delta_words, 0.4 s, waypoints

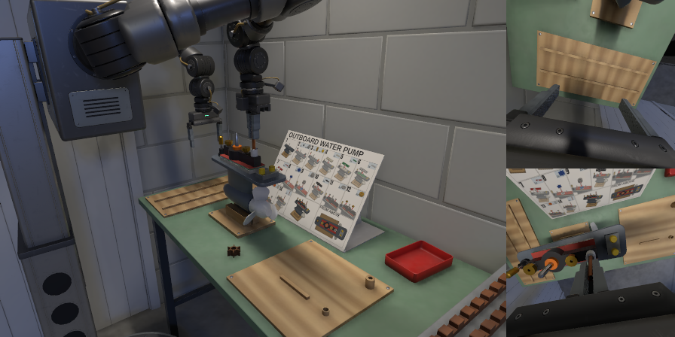R -6 244 986, 0 100 0, 57 0 -82, 9. L -197 347 1312, 0 100 0, -82 0 -57, 110. Base. Camera 560, -1 34 94, 100 3 0

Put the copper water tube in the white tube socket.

R left 1 tipaway 0 open 12 L right 0 B500500500
